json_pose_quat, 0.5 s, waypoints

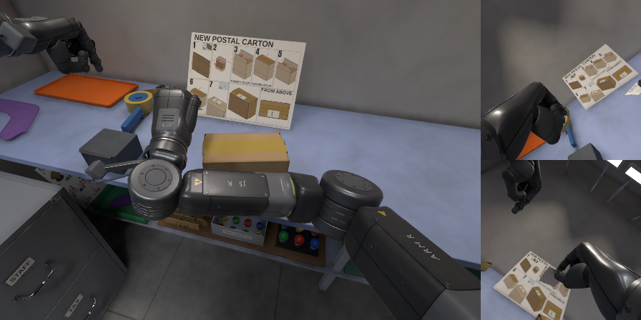R 584 71 1053, 88 -14 -45, 45 -4 89, 0, tips 16 43 124, 16 54 125, 7 45 63, -10 43 56, -22 42 51. L 648 238 1118, 45 -21 -87, -79 36 -50, 0, tips 21 -44 80, 17 -48 125, 6 -44 74, -10 -40 66, -22 -39 60. Base. Head -6 36. Camera 141 -6 1306, 73 -8 -68, -10 -99 2
{"right": {"position": [0.584, 0.071, 1.053], "rotation": [0.404, 0.640, 0.563, 0.332], "gripper": 0.000, "thumb": [0.016, 0.043, 0.124], "index": [0.016, 0.054, 0.125], "middle": [0.007, 0.045, 0.063], "ring": [-0.010, 0.043, 0.056], "little": [-0.022, 0.042, 0.051]}, "left": {"position": [0.648, 0.238, 1.118], "rotation": [0.140, -0.521, 0.814, -0.218], "gripper": 0.000, "thumb": [0.021, -0.044, 0.080], "index": [0.017, -0.048, 0.125], "middle": [0.006, -0.044, 0.074], "ring": [-0.010, -0.040, 0.066], "little": [-0.022, -0.039, 0.060]}, "base": [0.000, 0.000, 0.000], "head": [-0.103, 0.628]}

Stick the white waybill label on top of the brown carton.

{"right": {"position": [0.580, 0.024, 1.084], "rotation": [0.282, 0.560, 0.766, 0.141], "thumb": [0.018, 0.056, 0.120], "index": [0.019, 0.040, 0.120], "middle": [0.007, 0.045, 0.062]}, "left": {"position": [0.648, 0.237, 1.118], "ring": [-0.010, -0.040, 0.067]}}
